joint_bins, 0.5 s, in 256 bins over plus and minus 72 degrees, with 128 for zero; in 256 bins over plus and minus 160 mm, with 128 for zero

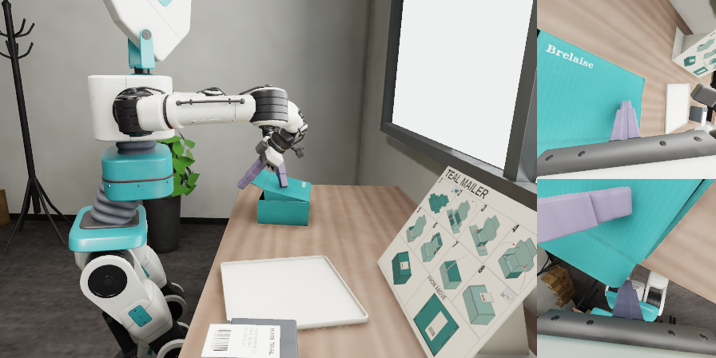R joints 95 27 -107 88 136 -79 55, 354 -38 910, -56 32 -77, -16 -95 -28, 0. L joints 89 28 -98 89 108 -51 56, 500 -30 899, 3 -57 -82, 3 -82 57, 0. Torso joints 337. Base. Camera 57 -1207 1249, 30 92 -26, 95 -31 1

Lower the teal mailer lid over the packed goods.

133 145 124 157 125 154 155 0 126 127 130 124 131 124 120 0 128 128 128 128
